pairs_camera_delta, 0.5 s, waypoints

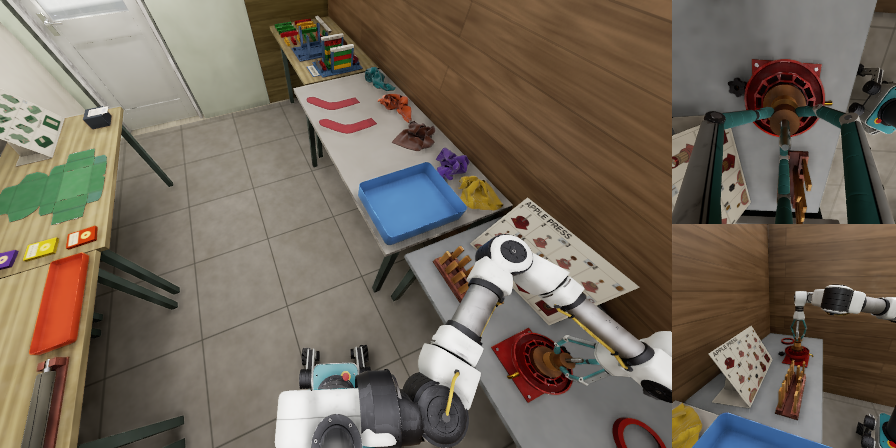R 723 431 755, 1 52 85, -100 -6 5, 37, tips 0 -23 199, 21 14 199, -22 13 199. Base. Camera 1050, -1 -52 -85

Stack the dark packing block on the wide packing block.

position x=+0 y=+4 z=+7 rotation rx=+0.0 ry=+0.1 rz=-0.1 grip=-15 thumb thumb_x=+0 thumb_y=+4 thumb_z=-1 index index_x=-7 index_y=-4 index_z=-2 middle middle_x=+7 middle_y=-4 middle_z=-2 | base forward=+0 left=+0 turn_left=+0.0
